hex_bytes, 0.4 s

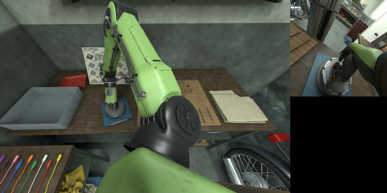R -187 539 341, 0 100 -2, 5 -2 -100, 5, tips 18 33 107, 18 62 108, 7 44 74, -10 40 66. Base. Head -66 52. Camera 633, 0 79 61, 100 0 0

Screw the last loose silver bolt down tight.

8078018057C581A71CF2C800800800800800800800800800800800800800800800800800
